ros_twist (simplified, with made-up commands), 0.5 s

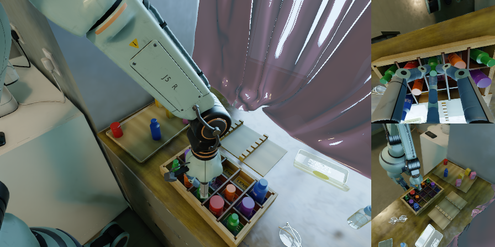R 344 -182 71, -1 0 -100, 77 64 -1, 13, tips 0 -14 146, 13 7 146, -12 7 147. Base. Camera 102 -340 573, 55 48 -68, 64 -77 -3

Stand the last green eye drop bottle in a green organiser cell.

twist: {linear: {x: 0.000, y: 0.000, z: -0.001}, angular: {x: 0.00, y: 0.00, z: 0.00}}
gripper: {position: 0.026}
thumb: {thumb_x: 0.000, thumb_y: -0.019, thumb_z: 0.002}
index: {index_x: 0.016, index_y: 0.010, index_z: 0.002}
middle: {middle_x: -0.018, middle_y: 0.011, middle_z: 0.002}
cmd_vel: {linear: {x: 0.000, y: 0.000}, angular: {z: 0.000}}
